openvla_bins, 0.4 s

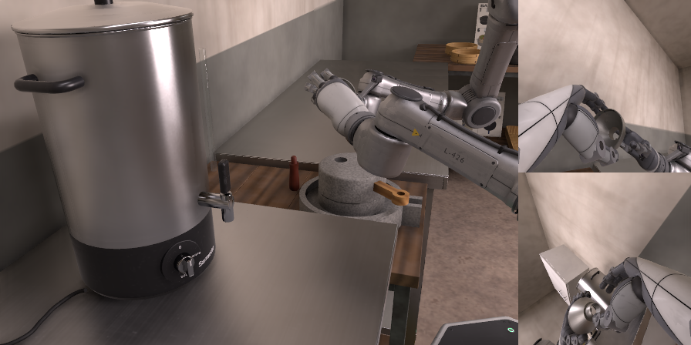R 168 -183 1043, -10 21 -97, -93 -35 2, 47, tips 13 19 134, 26 82 136, 7 82 136, -11 45 68. L 163 -158 946, 10 -16 98, 70 71 5, 72, tips 11 -7 134, 26 -95 136, 7 -96 135, -11 -46 60. Base. Camera 1366, -5 -91 -42

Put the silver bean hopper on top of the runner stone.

123 99 143 160 128 132 116 128 128 128 128 128 128 128 128 128 128 128 129 134 119 146 81 138 151 142 127 128 128 128 128 128 128 128 128 128 128 128 128 128 128
